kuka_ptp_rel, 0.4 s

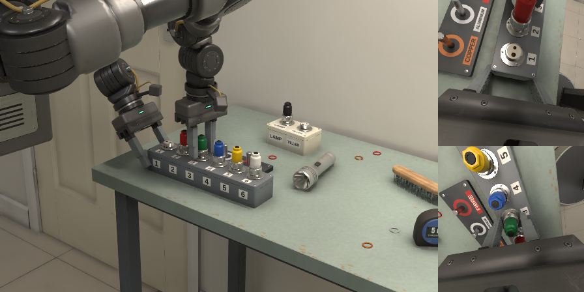R joints 100 3 -127 85 -55 13 -96, 552 -82 72, 0 0 -100, -100 4 0, 36. L joints 68 28 -91 93 -43 -5 63, 527 41 20, 8 -61 -79, -99 -14 0, 70. Torso joints 743. Base. Camera -449 -1148 723, 64 65 -40, 71 -70 1

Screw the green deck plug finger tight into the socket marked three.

R: PTP_REL {A1 0.06, A2 0.22, A3 0.27, A4 0.16, A5 -0.23, A6 -0.09, A7 -19.95}
R: GRIP(1.2)
L: PTP_REL {A1 0.03, A2 0.03, A3 0.02, A4 0.08, A5 -0.03, A6 -0.01, A7 0.05}
L: GRIP(59.5)
